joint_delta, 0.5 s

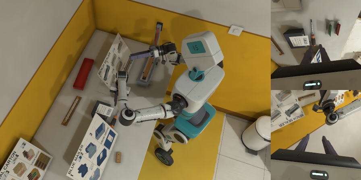R joints 60 -11 -37 117 25 -83 63, 461 171 455, 61 77 -17, -52 55 66, 58. L joints 121 61 -119 110 -83 103 -19, 382 390 181, -16 31 -94, -89 -47 0, 30. Torso joints 328. Base. Camera -197 945 1788, 31 -39 -87, -74 -67 4

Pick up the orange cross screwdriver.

R501497496498496500502500 L502506500504498500499500 B500500451
